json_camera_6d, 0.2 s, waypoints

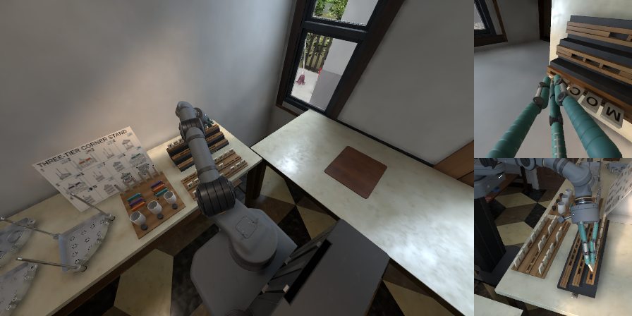R -178 -234 1087, 30 3 95, 14 99 -7, 10. Base. Camera 825, 0 -65 -76
{"arm": {"position": [-0.178, -0.234, 1.087], "rotation": [0.942, -0.159, -0.296, 0.143, 0.987, -0.074], "gripper": 0.010}, "base": [0.000, 0.000, 0.000]}

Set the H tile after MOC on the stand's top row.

{"arm": {"position": [-0.184, -0.235, 1.090], "rotation": [0.942, -0.155, -0.296, 0.142, 0.988, -0.068], "gripper": 0.008}, "base": [0.000, 0.000, 0.000]}
